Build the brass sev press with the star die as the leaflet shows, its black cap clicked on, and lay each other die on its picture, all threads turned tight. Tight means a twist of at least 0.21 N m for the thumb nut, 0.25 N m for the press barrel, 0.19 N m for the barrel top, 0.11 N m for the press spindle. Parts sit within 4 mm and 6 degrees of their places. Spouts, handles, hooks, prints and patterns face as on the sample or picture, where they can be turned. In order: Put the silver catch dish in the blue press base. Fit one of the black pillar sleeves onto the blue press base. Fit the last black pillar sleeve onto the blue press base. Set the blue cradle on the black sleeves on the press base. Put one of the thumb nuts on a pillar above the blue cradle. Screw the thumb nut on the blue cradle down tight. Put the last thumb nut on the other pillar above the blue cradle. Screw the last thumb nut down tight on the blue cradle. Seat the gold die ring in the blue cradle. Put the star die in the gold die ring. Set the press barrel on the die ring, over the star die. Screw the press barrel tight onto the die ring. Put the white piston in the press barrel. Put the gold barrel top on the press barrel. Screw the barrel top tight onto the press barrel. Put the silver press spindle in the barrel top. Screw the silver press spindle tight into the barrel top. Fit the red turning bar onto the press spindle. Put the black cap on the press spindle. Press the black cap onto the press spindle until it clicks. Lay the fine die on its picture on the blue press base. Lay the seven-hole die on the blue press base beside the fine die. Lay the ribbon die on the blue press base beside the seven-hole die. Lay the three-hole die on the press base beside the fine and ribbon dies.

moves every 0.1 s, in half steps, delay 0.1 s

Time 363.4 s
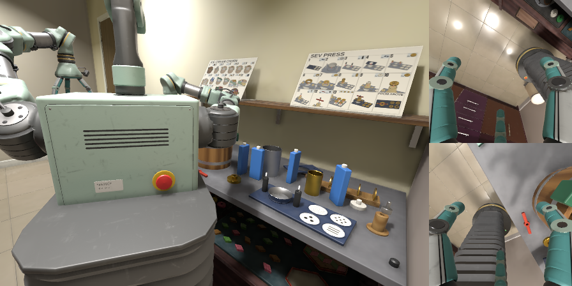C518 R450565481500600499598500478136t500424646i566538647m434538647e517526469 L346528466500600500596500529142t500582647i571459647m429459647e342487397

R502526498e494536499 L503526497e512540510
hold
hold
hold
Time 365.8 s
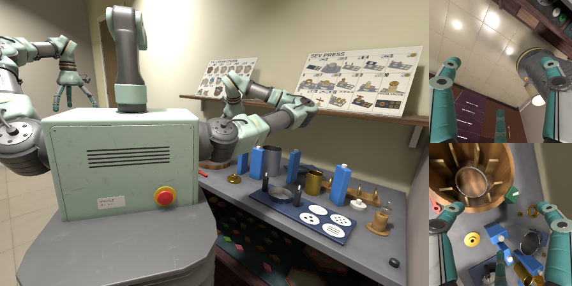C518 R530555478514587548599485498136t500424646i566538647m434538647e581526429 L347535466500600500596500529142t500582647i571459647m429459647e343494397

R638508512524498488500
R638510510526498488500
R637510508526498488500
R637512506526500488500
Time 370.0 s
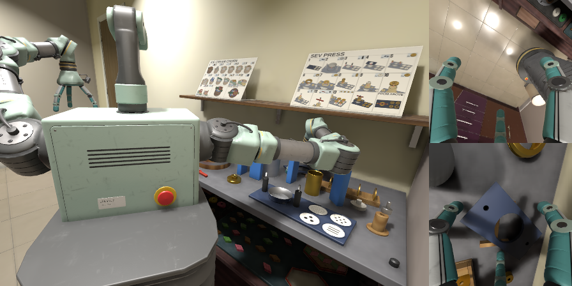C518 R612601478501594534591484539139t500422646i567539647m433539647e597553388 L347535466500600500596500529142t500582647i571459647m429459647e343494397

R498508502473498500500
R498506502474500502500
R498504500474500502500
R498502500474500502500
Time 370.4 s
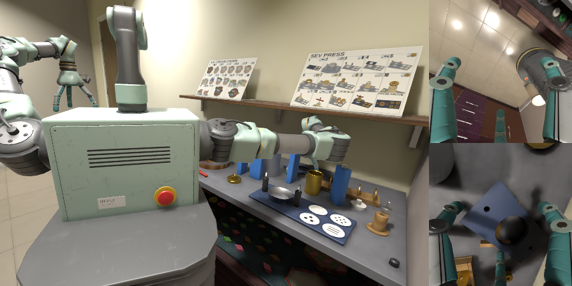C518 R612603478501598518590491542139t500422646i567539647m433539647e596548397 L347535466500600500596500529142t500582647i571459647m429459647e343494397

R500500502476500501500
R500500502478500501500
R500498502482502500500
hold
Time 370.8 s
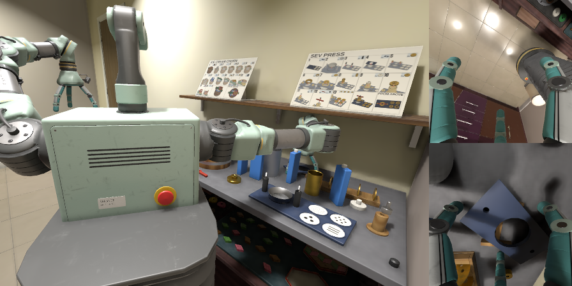C518 R612604478500600504590499543139t500422646i567539647m433539647e593544407 L347535466500600500596500529142t500582647i571459647m429459647e343494397

hold
hold
Rt500506500i496498500m503498500
Ri496497500m504498500
Rt500505500i496497500m504498500
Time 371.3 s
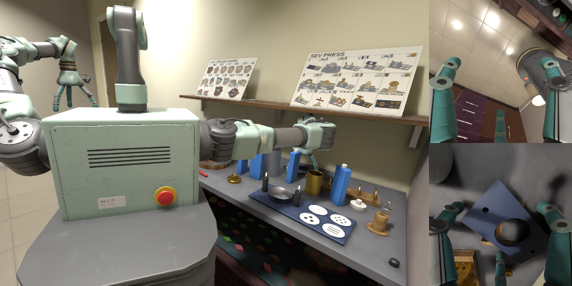C518 R612604478500600500591500542134t500425646i565538647m435538647e592543410 L347535466500600500596500529142t500582647i571459647m429459647e343494397

Rt500503500i496498500m504498500
Ri496498500m503498500
Rt500502500i496498500m503498500
Rt500502500i496498500m503498500
Rt500503500i496498500m503498500
Rt500500501i496497500m503498500
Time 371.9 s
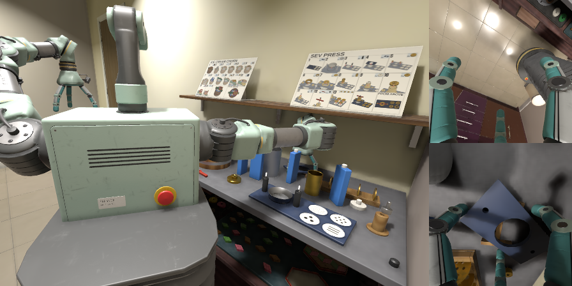C518 R612604478500600500591500542119t500431646i557533647m441534647e592543410 L347535466500600500596500529142t500582647i571459647m429459647e343494397

Rt500498500i496497500m504498500
Ri496497500m504498500
Ri495498500m504498500
Ri495498500m504498500
Rt500505500i496498500m503498500
Rt500513501i488493501m511493501
Rt500520501i478488499m522488500
Rt500524501i470483497m529485498
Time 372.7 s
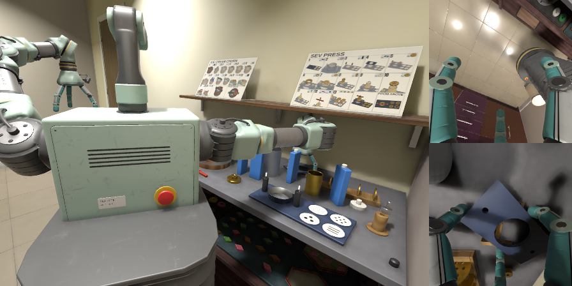C518 R612604478500600500591500542111t500432646i552530646m446530647e592543410 L347535466500600500596500529142t500582647i571459647m429459647e343494397

Rm527488497
Rt500517500i471484496m527489497
Rm527490497
Ri470484496m527491497
Rm528491497
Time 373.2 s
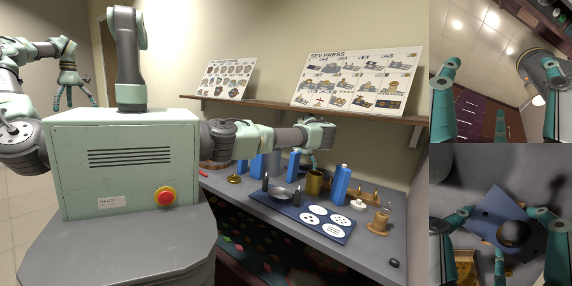C518 R612604478500600500591500542102t500439647i551529647m449527647e592543410 L347535466500600500596500529142t500582647i571459647m429459647e343494397

hold
R498496498506498499500m528492497
R498494498511498495500
R498492498519500492500i471485496m529493497
R498490498523500491500
R497490497526500490500i471486497m529493497
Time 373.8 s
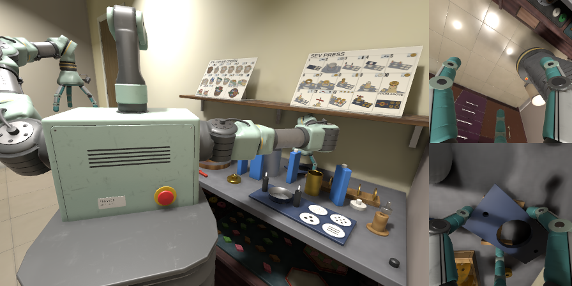C518 R612604479502600505590496543102t500439647i551529647m450528647e593544407 L347535466500600500596500529142t500582647i571459647m429459647e343494397

R495488497527500492500
R495486495527500494500i470487496
R498484492530500495500i468486496
R506480490531500493500i469487496m529493497e508536443
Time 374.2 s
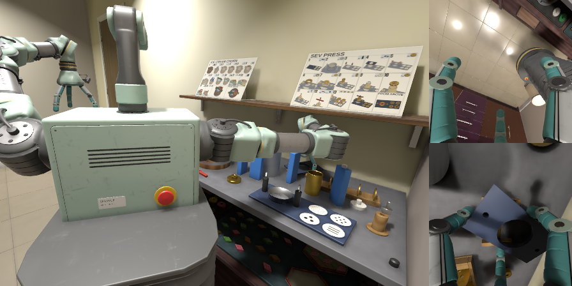C518 R612603479507598519590486541102t500440647i552529647m451529647e596547398 L347535466500600500596500529142t500582647i571459647m429459647e343494397

R514474489531500491500e505536441
R522464489530500487500
R528456486531500483500
R531442483531502481500t500513500i469488496m529493496
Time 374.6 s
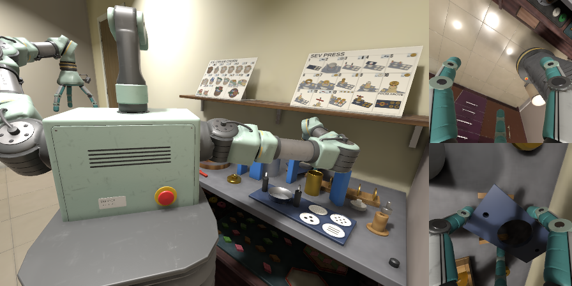C518 R614600478511593536589475538102t500440647i552529647m451529647e597553387 L347535466500600500596500529142t500582647i571459647m429459647e343494397

R531434483531504481500
R518422488529512485500e498518462
R499414494528520490500e497516478
R474398495528530496500t501512500i468488495m530494496e498510492
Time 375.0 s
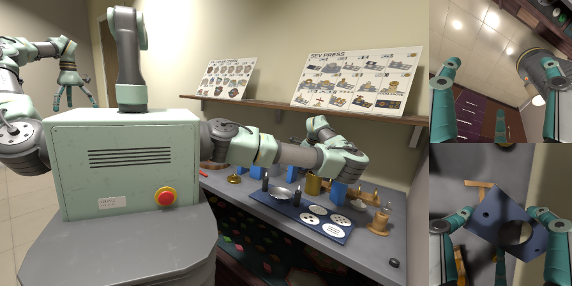C518 R620591476521583551587460530102t500440647i551529647m450529647e597557378 L347535466500600500596500529142t500582647i571459647m429459647e343494397

R457386491527534500500
R436386477520534506500
R418394463509528512500t501512500i469489496
R400408455496524519500
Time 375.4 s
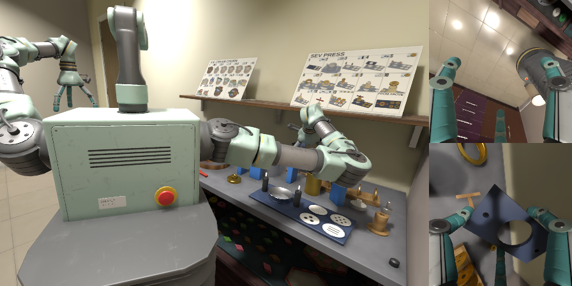C518 R614573475532575558590457506102t500440647i551529647m450529647e597557376 L347535466500600500596500529142t500582647i571459647m429459647e343494397

R391422453485520526500
R386440458478518530500t501511500i468489495m530495496
R390454465471516533500t501511500e501432559 Le503500505
R395470472467514534500t501510500i468489496e497434562 Le504500507
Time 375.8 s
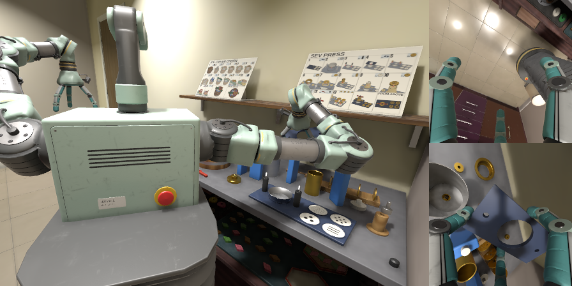C518 R597559468528582550595470495102t500440647i551529647m450529647e598547380 L347535466500600500596500529142t500582647i571459647m429459647e343494397

R403484477465516535500t501510500m530496496e493440561
R409494477462516531500t501510500i468490496m531495496e490450564
R413498478461516529500t501510500e487462569
R420500479461516525500t501510500i468491496e486470565
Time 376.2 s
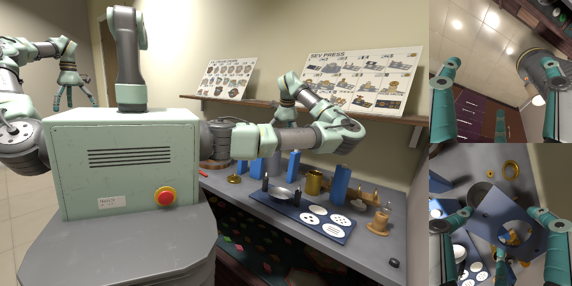C518 R579557463514594531599488490102t500440647i551529647m450530647e597537390 L347535466500600500596500529142t500582647i571459647m429459647e343494397

R428500481462516521500t501510500m530494496e484484567
R443500482467514516500t501509500e483488561
R455498483472510510500t501509500e486494548
R473496488483506506500t501509500i468491496m531493496e492496528
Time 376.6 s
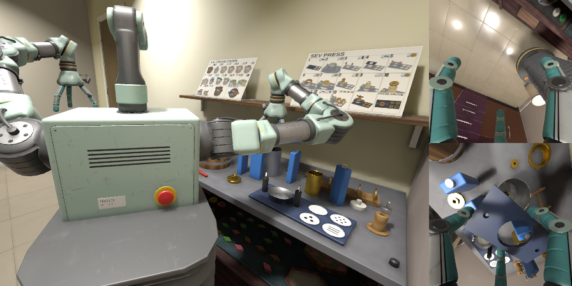C518 R566558460502600507598499482102t500441647i551530647m450530647e594533401 L347535466500600500596500529142t500582647i571459647m429459647e343494397

Rt501509500
Rt501509500
Rt501509500i467492496
R501496494t501509500
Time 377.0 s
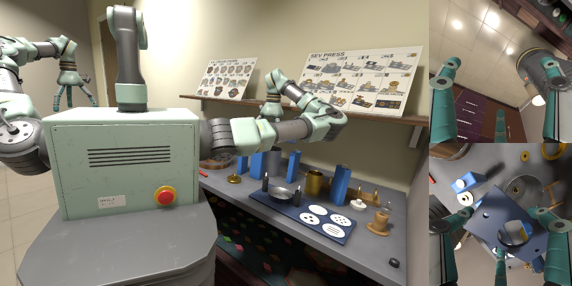C518 R563558459499600500598501480102t500441647i551530647m450530647e593532405 L347535466500600500596500529142t500582647i571459647m429459647e343494397

Rt501508500
Rt501508500
Rt501508500 B503501496
Rt501508500 B511505484
Rt501508500 B522509468
Rt501508500i467493495 B534513451
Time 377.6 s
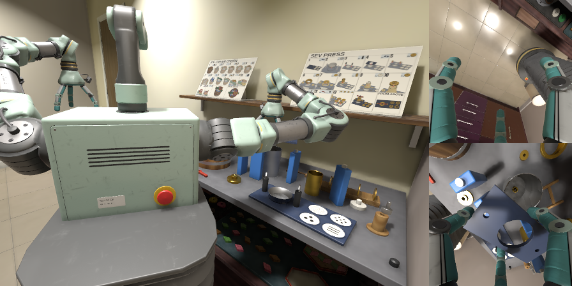C518 R564558458499600500598501478102t500441647i551530647m450530647e593532404 L348535468500600500596500528142t500582647i571459647m429459647e343494400

Rt501508500m530493496 B543516439
Rt501508501 B549519430
Rt501508501i467492496 B551519427
R500494492500500498500t501507500 B550519429
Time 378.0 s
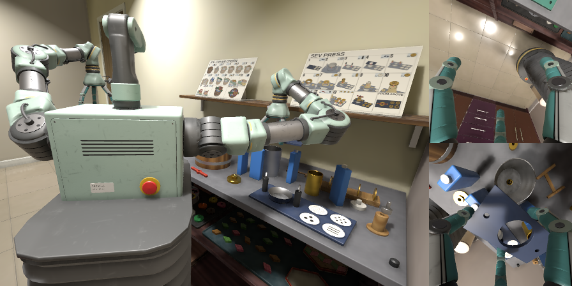C518 R569558454499600500593501463102t500441647i551531647m450530647e589532396 L357536499500600500599500512142t500582647i571459647m429459647e342494432

Rt501507500 B545517435
Rt502507500m531492496 B537514446
Rt502507500 B527510460
Rt502507500 B515506478
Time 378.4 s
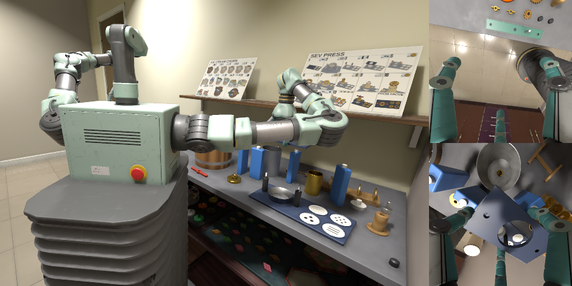C518 R573558448499600499584500446102t500441648i551531647m450530647e583532386 L374536532500600499600500493142t500582647i571459647m429459647e346494468

R499498488t502507500
Rt502507500
Rt502507500
Rt502507500
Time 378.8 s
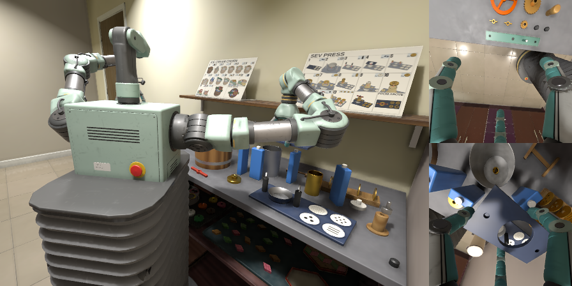C518 R575558446499600500582500443102t500441647i551531647m450530647e582532384 L379535537500600500599500489142t500582647i571459647m429459647e348493475

Rt502507500m530492496
Rt502507500
Rt502507500m531492496
Rt502507500
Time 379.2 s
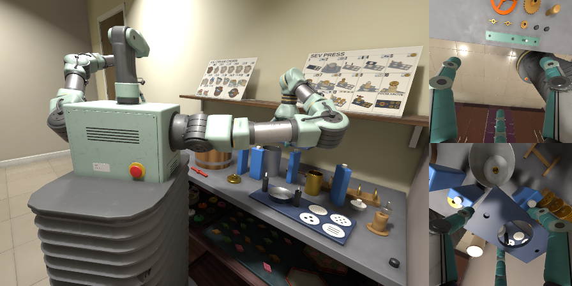C518 R575558446499600500582500443102t500441647i551531647m450530647e582532385 L379536538500600499599500489142t500582647i571459647m429459647e349494476

Rt502507500
Rt502507500
Rt502507500
Rt502507500
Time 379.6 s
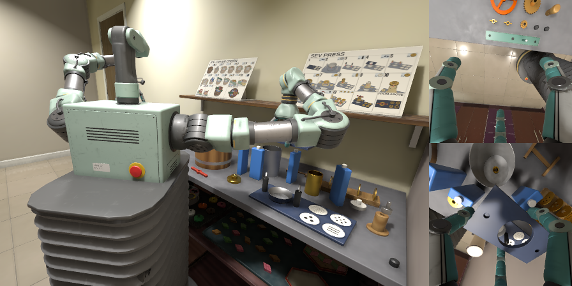C518 R575558446499600500582500443102t500441647i551531647m450530647e582532385 L379535537500600500599500489142t500582647i571459647m429459647e348494475

R497496495500506498500t502507500
R498496490500514498500t502507500
R497500486500526498500t502507500e499498488
R498504482500536498500t502507500e498494480
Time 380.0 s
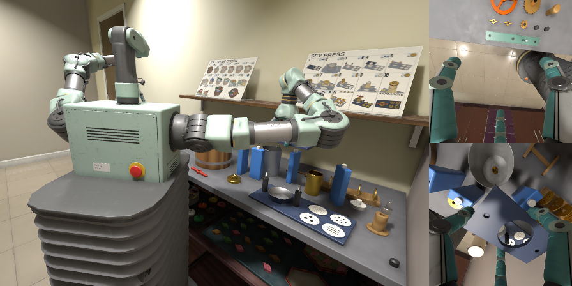C518 R575558446499600500580500440102t500441647i551531647m450530647e582532385 L379535537500600500599500489142t500582647i571459647m429459647e348494476

R498506480500544498500t502507500e496492474
R498506480500546498500t502507500m530492496e495488477
R496506480500548500500t502507500e494488475
R498506480500548500500t502507500e493486471
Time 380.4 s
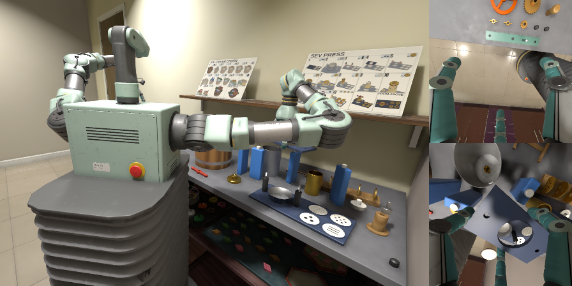C518 R575559444500600500564500423102t500441647i551531647m450530647e581531380 L379535537500600500599500489142t500582647i571459647m429459647e348494475

R496504480500548500500t502507500e492480475
R498504480498548498500t502507500e493480477
R496504480498548498500t502507500
R498506480498548498500t502507500
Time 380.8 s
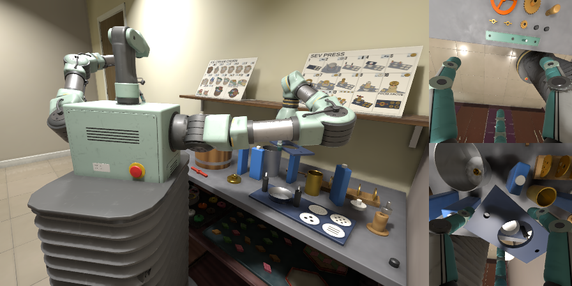C518 R575561441499600500540500408102t500441647i551531647m450530647e580528375 L379535537500600500599500489142t500582647i571459647m429459647e348494475

R498504480500548498500t502507500
R498504480500548500500t502507500
R496504480500548500500t502507500
R496504482498548500500t502507500
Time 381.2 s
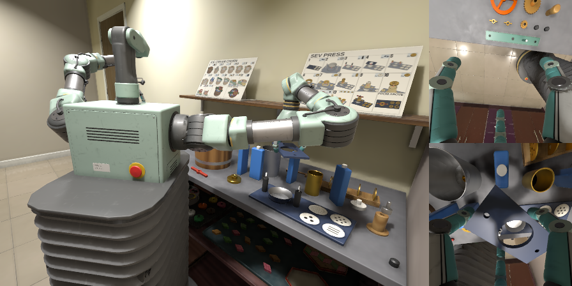C518 R575563438500600500512500401102t500441647i551531647m450530647e579528372 L379535537500600500599500489142t500582647i571459647m429459647e348494476

R498504482498548498500t502507500
R498504482498548498500t502507500
R498504480498548500500t502507500
R496504480498548500500t502507500e500514490
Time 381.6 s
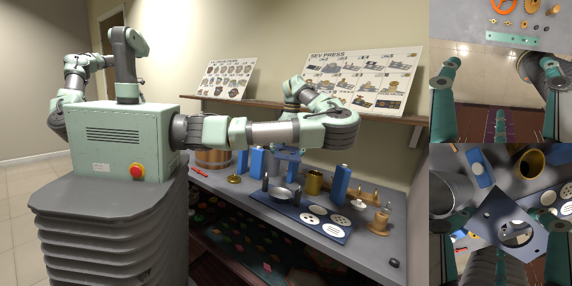C518 R575565435500600500483500402102t500441647i551531647m450530647e578529369 L379535537500600500599500489142t500582647i571459647m429459647e348494476

R498504482498548500500t502507500
R498504482498548500500t502507500
R498504482498548500500t502507500
R496504482500548500500t502507500
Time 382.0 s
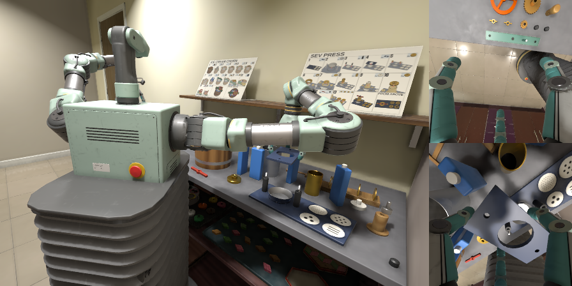C518 R575567432499600500455499411102t500441647i551531647m450530647e577531366 L379535537500600500599500489142t500582647i571459647m429459647e348494476

R496504482500548500500t502507500
R496504482498548500500t502507500
R497502484498540500500t502507500
Rt502507500
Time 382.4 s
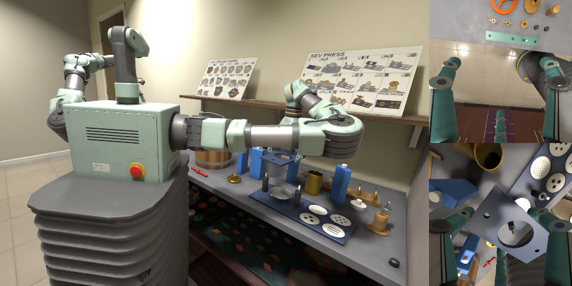C518 R574568430499600500431500428102t500441647i551531647m450530647e576532363 L379535537500600500599500489142t500582647i571459647m429459647e348494476

R497496495t502507500
Rt502507500
Rt502507500
Rt502507500
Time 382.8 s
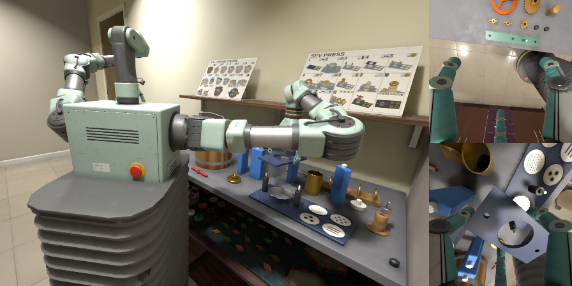C518 R574569428499600500424499435102t500441647i551531647m450530647e576533362 L379535537500600500599500489142t500582647i571459647m429459647e348494476

R497496495500510500500t502507500
R498498490500524500500t502507500
R498502484500540500500t502507500e499514496
R498502482498546502500t502507500
R498504482498548502500t502507500
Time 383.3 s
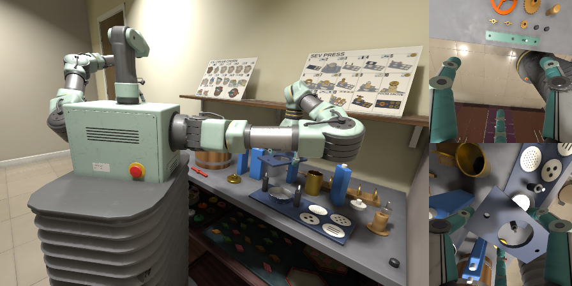C518 R574570427500600500417500444102t500441647i551531647m450530647e576534361 L379535537500600500599500489142t500582647i571459647m429459647e348494476

R496504482498548502500t502507500
R496504482498548500500t502507500
R496504482500548500500t502507500
R498504482500548500500t502507500
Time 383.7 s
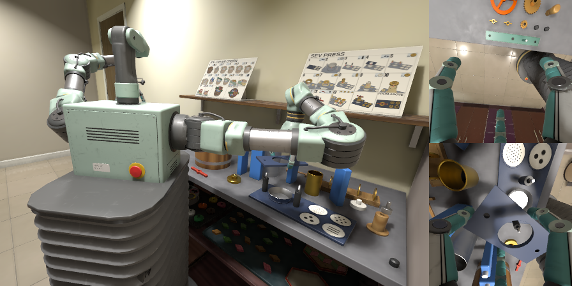C518 R574572425499600500404499471102t500441647i551531647m450530647e575536358 L379535537500600500599500489142t500582647i571459647m429459647e349494476

R498504482500548500500t502507500
R498504482498548502500t502507500
R496502482498548502500t502507500
R496502482500548502500t502507500
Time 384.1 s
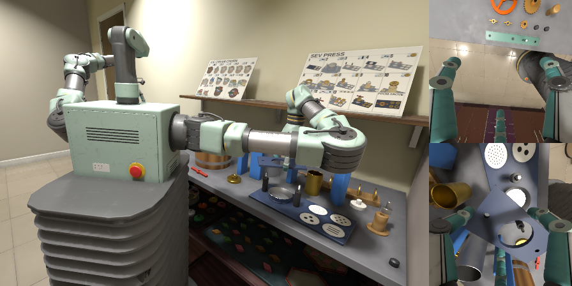C518 R574574422500600500400500499102t500441647i551531647m450530647e574538355 L379535537500600500599500489142t500582647i571459647m429459647e349494476

R496502482500548500500t502507500
R498504482500548500500t502507500
R498504482500548502500t502507500
R498504484500546502500t502507500e493504485
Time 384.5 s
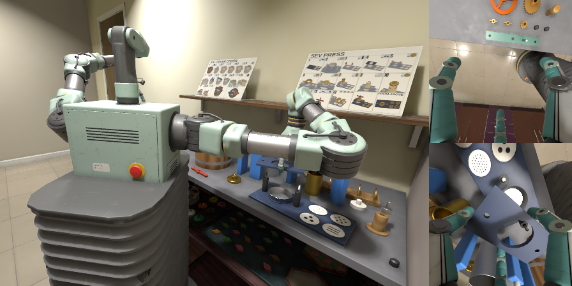C518 R574575419499600500404499528102t500441647i551531647m450530647e573540353 L379535537500600500599500489142t500582647i571459647m429459647e349494476

R497502484500542502500t502507500e493500487
R497500486500536500500t502507500e493494489
R497498488500528502500t502507500
R498498492500518502500t502507500
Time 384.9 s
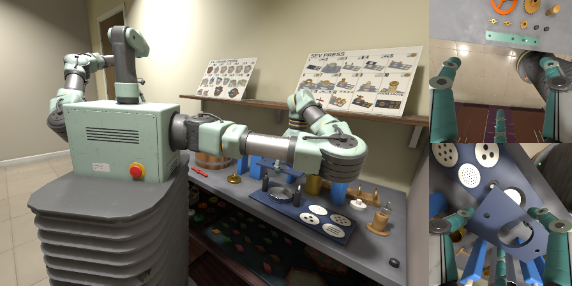C518 R574577417499600500415499552102t500441647i551531647m450530647e571541350 L379535537500600500599500489142t500582647i571459647m429459647e349494476

R497496495500510502500t502507500
R497494497t502507500
Rt502507500
Rt502507500
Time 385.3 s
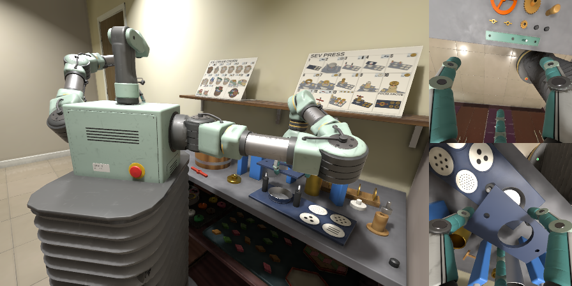C518 R574577416499600500419499559102t500441647i551531647m450530647e571541349 L379535537500600500599500489142t500582647i571459647m429459647e349494476

Rt502507500
Rt502507500
R498494498t502507500
R498494498502500500500t502507500
Rt502507500
Rt502507500
Rt502507500
R495498487t502507500
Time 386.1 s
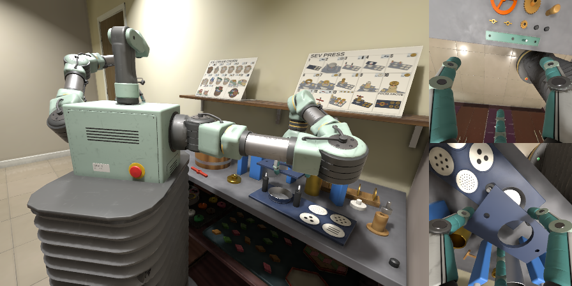C518 R574577416499600500420499559102t500441647i551531647m450530647e571541349 L379535537500600500599500489142t500582647i571459647m429459647e349494476

R493506467t502507500
R492516453t502507500
R491522451t502507500
R494522464t502507500
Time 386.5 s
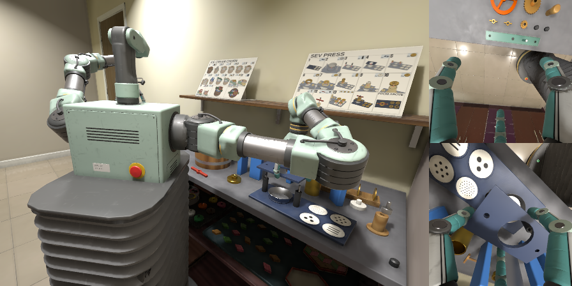C518 R574580411499600500420499559102t500441647i551531647m450530647e568542345 L379535537500600500599500489142t500582647i571459647m429459647e349494476

R494518481t502507500
R496516493t502507500
R498518498t502507500
R498522498t502507500e500524500
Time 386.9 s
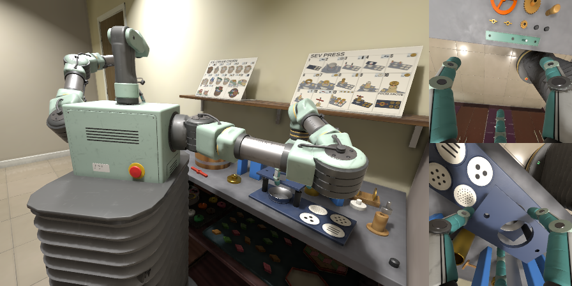C518 R573584407499600500419499559102t500441647i551531647m450530647e565545340 L379535537500600500599500489142t500582647i571459647m429459647e349494476

R498524498t502507500e498522500
R497518497t502507500
Rt502507500
Rt502507500
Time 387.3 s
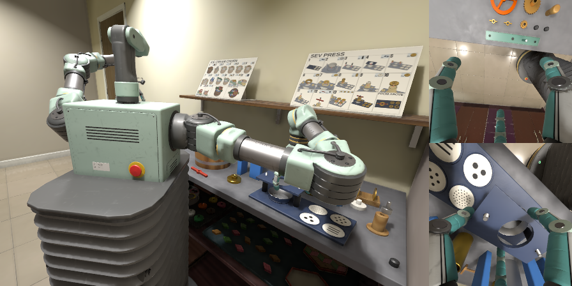C518 R573589407499600500419499559102t500441647i551531647m450530647e564548340 L379535537500600500599500490142t500582647i571459647m429459647e348493476

Rt502507500
Rt502507500
Rt502507500
R498496498t501504501i484494500m515495500
Rt500499500i500500501m500500501
